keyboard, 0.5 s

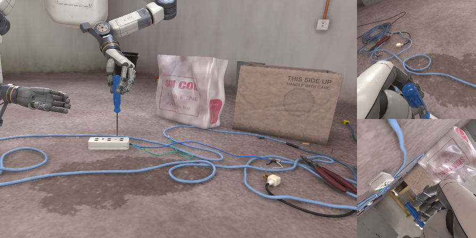R -380 207 788, 83 -3 -56, 54 28 79, 50, tips 15 14 124, 21 79 125, 4 79 125, -12 80 122, -27 82 109. L -189 134 792, -8 94 -34, -90 8 43, 11, tips 13 -33 124, 20 -58 126, 2 -60 124, -13 -52 122, -28 -55 109. Camera 329, 2 26 96, 100 -7 0

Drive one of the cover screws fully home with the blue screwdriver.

R> x1 L> d1 f2 w1 q49 x11
